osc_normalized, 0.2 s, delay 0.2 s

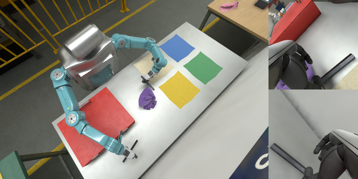R 751 -167 59, 0 0 -100, 96 28 0, 24, tips 16 18 107, 17 70 107, 6 43 74. L 400 290 58, 0 0 -100, 0 100 0, 21, tips 17 -21 106, 17 -71 107, 6 -44 74. Base. Camera 742 -74 1039, -33 21 -92, 62 79 -4

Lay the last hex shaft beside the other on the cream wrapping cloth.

[0.000, 0.000, -0.016, 0.000, 0.000, 0.000, 0.64, 0.000, 0.010, -0.001, -0.001, 0.016, 0.008, 0.003, 0.000, 0.008, 0.001, 0.000, -0.015, 0.000, 0.000, 0.000, 0.71, 0.000, -0.009, -0.002, 0.000, 0.010, -0.002, 0.000, -0.001, -0.007, 0.000, 0.000, 0.000]
